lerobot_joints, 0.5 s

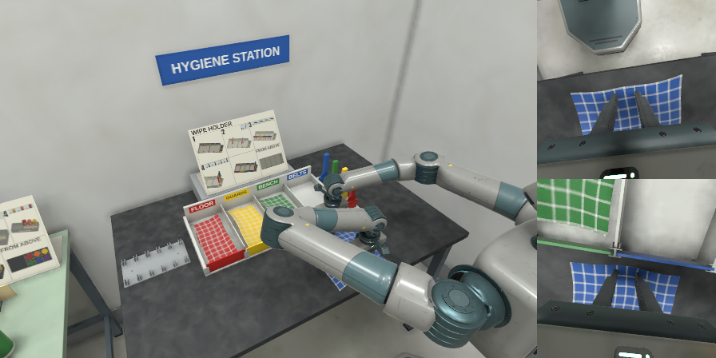R joints 87 -3 -100 68 -89 79 70, 636 120 8, 0 0 -100, 2 -100 0, 38. L joints 93 32 -110 131 -101 75 -79, 429 117 8, 0 0 -100, -1 100 0, 38. Torso joints 668. Base. Camera -85 714 982, 73 -33 -60, -44 -90 -4
{"right_j1.pos": 87.0, "right_j2.pos": -3.0, "right_j3.pos": -100.1, "right_j4.pos": 68.2, "right_j5.pos": -89.4, "right_j6.pos": 79.5, "right_j7.pos": 70.3, "right_grip.pos": 29, "left_j1.pos": 92.8, "left_j2.pos": 31.9, "left_j3.pos": -110.2, "left_j4.pos": 131.1, "left_j5.pos": -101.2, "left_j6.pos": 74.6, "left_j7.pos": -79.1, "left_grip.pos": 29, "t1.pos": 667.7, "forward.pos": 0.0, "left.pos": 0.0, "turn_left.pos": 0.0}

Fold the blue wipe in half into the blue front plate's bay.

{"right_j1.pos": 86.9, "right_j2.pos": -3.0, "right_j3.pos": -100.2, "right_j4.pos": 68.1, "right_j5.pos": -89.5, "right_j6.pos": 79.4, "right_j7.pos": 70.3, "right_grip.pos": 24, "left_j1.pos": 92.6, "left_j2.pos": 31.9, "left_j3.pos": -110.2, "left_j4.pos": 130.9, "left_j5.pos": -101.2, "left_j6.pos": 74.4, "left_j7.pos": -79.4, "left_grip.pos": 24, "t1.pos": 667.3, "forward.pos": -0.1, "left.pos": -0.1, "turn_left.pos": 0.0}
